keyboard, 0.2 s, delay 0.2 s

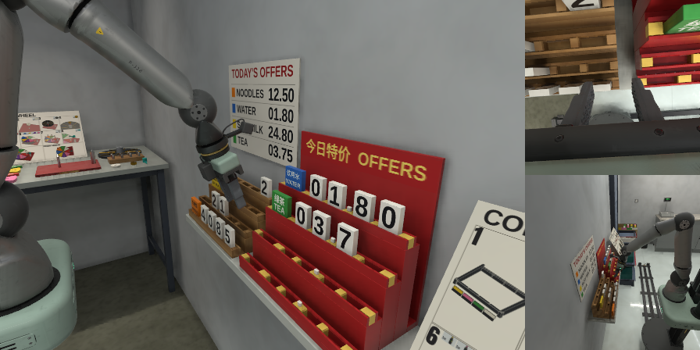R -65 260 686, 29 94 18, 53 0 -85, 44. Base. Camera 408, 0 28 96, 100 0 0

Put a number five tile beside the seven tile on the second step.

> a1 f32 w1
